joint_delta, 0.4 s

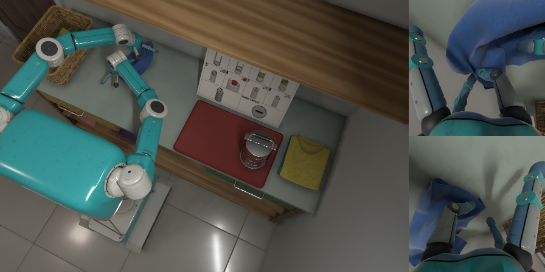R joints 76 1 -54 57 60 -73 -3, 525 136 34, 17 37 -91, 37 84 41, 36, tips 0 -13 123, 95 0 109, 0 36 123, -95 0 109. L joints 96 21 -99 47 -90 56 -129, 686 91 68, 44 0 -90, -90 0 -44, 0, tips 0 6 122, 96 0 108, 0 -8 122, -96 0 109. Torso joints 379. Base. Camera -44 -583 1330, 31 14 -94, 40 -92 0

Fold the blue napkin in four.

R500524505554501468528514t500481500i501500498m500496500r499500498 L500500500500500500500499t500496498i500500500m500506497r500500500
